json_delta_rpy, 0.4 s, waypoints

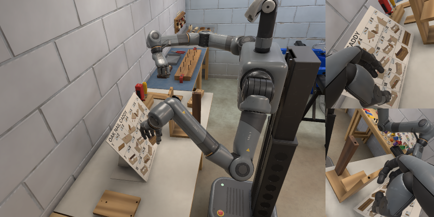R 529 -75 343, 0 1 -100, -51 86 1, 7, tips 17 30 108, 25 63 109, 6 44 75, -13 41 66. L 477 319 236, 0 0 -100, -76 65 0, 41, tips 17 -18 123, 26 -75 125, 6 -75 125, -15 -75 121. Base. Camera 188 993 892, 27 -78 -57, -96 -27 -8

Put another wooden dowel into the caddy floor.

{"right": {"position": {"x": -8.1, "y": -154.6, "z": 3.4}, "rotation": {"roll": -0.1, "pitch": 0.1, "yaw": -26.5}, "thumb": {"thumb_x": -0.1, "thumb_y": 0.0, "thumb_z": -0.1}, "index": {"index_x": -0.1, "index_y": 0.1, "index_z": 0.1}, "middle": {"middle_x": 0.0, "middle_y": -0.4, "middle_z": -0.3}, "ring": {"ring_x": -0.1, "ring_y": 0.0, "ring_z": 0.1}}, "left": {"position": {"x": -0.8, "y": 0.4, "z": 0.0}, "grip": 0.43, "thumb": {"thumb_x": 0.0, "thumb_y": 0.5, "thumb_z": 0.1}, "index": {"index_x": -0.1, "index_y": -0.1, "index_z": 0.0}, "middle": {"middle_x": 0.0, "middle_y": -0.1, "middle_z": 0.0}, "ring": {"ring_x": 0.1, "ring_y": 0.2, "ring_z": 0.0}}, "base": {"forward": -0.1, "left": 0.0, "turn_left": 0.0}}
